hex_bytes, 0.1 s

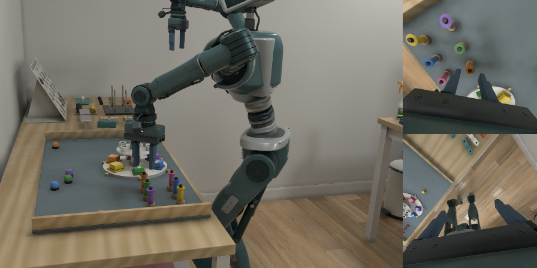R -99 168 1989, 0 100 0, 31 0 95, 110. L -151 454 1270, 0 100 0, -93 0 36, 41. Base. Camera 557, 1 27 96, 100 -4 0

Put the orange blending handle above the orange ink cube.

8008008008008008000007FF80083F8008008009FB800800800
